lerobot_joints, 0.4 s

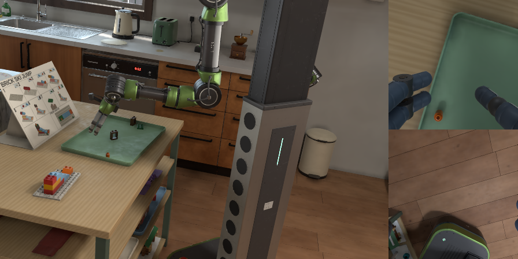R joints 67 4 89 40 -96 81, 307 -570 98, 4 -6 -100, -83 -56 0, 126, tips 0 -75 146, 12 74 147, -12 74 147. L joints 62 -11 106 45 -83 70, 339 520 125, 25 30 -92, 79 -62 1, 45, tips 0 32 146, 12 -31 147, -12 -31 147. Torso joints 771. Base. Camera -1173 1130 814, 75 -54 -38, -54 -83 12
{"right_j1.pos": 67.0, "right_j2.pos": 3.9, "right_j3.pos": 89.0, "right_j4.pos": 40.1, "right_j5.pos": -96.1, "right_j6.pos": 80.9, "right_grip.pos": 100, "right_thumb_x.pos": 0.0, "right_thumb_y.pos": -74.8, "right_thumb_z.pos": 145.6, "right_index_x.pos": 11.5, "right_index_y.pos": 73.6, "right_index_z.pos": 146.7, "right_middle_x.pos": -11.5, "right_middle_y.pos": 73.6, "right_middle_z.pos": 146.7, "left_j1.pos": 62.2, "left_j2.pos": -10.6, "left_j3.pos": 105.5, "left_j4.pos": 44.6, "left_j5.pos": -83.2, "left_j6.pos": 70.4, "left_grip.pos": 36, "left_thumb_x.pos": 0.0, "left_thumb_y.pos": 31.9, "left_thumb_z.pos": 145.7, "left_index_x.pos": 11.5, "left_index_y.pos": -30.7, "left_index_z.pos": 147.0, "left_middle_x.pos": -11.5, "left_middle_y.pos": -30.6, "left_middle_z.pos": 147.1, "t1.pos": 771.1, "forward.pos": 0.0, "left.pos": 0.0, "turn_left.pos": 0.0}

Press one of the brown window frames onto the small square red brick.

{"right_j1.pos": 67.0, "right_j2.pos": 4.0, "right_j3.pos": 88.9, "right_j4.pos": 40.1, "right_j5.pos": -96.1, "right_j6.pos": 80.9, "right_grip.pos": 100, "right_thumb_x.pos": 0.0, "right_thumb_y.pos": -74.8, "right_thumb_z.pos": 145.6, "right_index_x.pos": 11.5, "right_index_y.pos": 73.6, "right_index_z.pos": 146.8, "right_middle_x.pos": -11.5, "right_middle_y.pos": 73.6, "right_middle_z.pos": 146.8, "left_j1.pos": 40.2, "left_j2.pos": 2.6, "left_j3.pos": 94.5, "left_j4.pos": 38.7, "left_j5.pos": -106.3, "left_j6.pos": 71.7, "left_grip.pos": 36, "left_thumb_x.pos": 0.0, "left_thumb_y.pos": 32.0, "left_thumb_z.pos": 145.7, "left_index_x.pos": 11.5, "left_index_y.pos": -30.9, "left_index_z.pos": 147.0, "left_middle_x.pos": -11.5, "left_middle_y.pos": -30.8, "left_middle_z.pos": 147.0, "t1.pos": 771.1, "forward.pos": 0.0, "left.pos": 0.0, "turn_left.pos": 0.0}
